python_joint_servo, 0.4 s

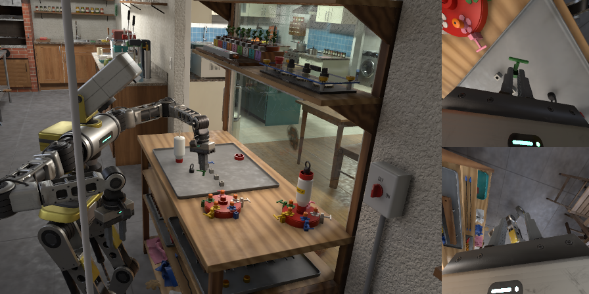R joints 102 93 -98 130 -88 94 -113, 297 -362 101, 0 0 -100, -50 -87 0, 37. L joints 97 60 -95 107 -88 82 -70, 451 253 105, 11 -9 -99, -88 45 -14, 11. Torso joints 419. Base. Camera 736 -1314 796, -12 93 -35, 99 15 5
right.servo_j([1.779, 1.615, -1.707, 2.267, -1.532, 1.633, -1.965])
right.gripper.move(0.037)
left.servo_j([1.693, 1.039, -1.662, 1.863, -1.530, 1.425, -1.217])
left.gripper.move(0.011)
torso.move(0.419)
base.move(0.000, 0.000, 0.000)

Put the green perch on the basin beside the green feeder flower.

right.servo_j([1.778, 1.616, -1.707, 2.268, -1.532, 1.631, -1.965])
left.servo_j([1.696, 0.865, -1.688, 1.923, -1.668, 1.360, -1.567])
left.gripper.move(0.000)
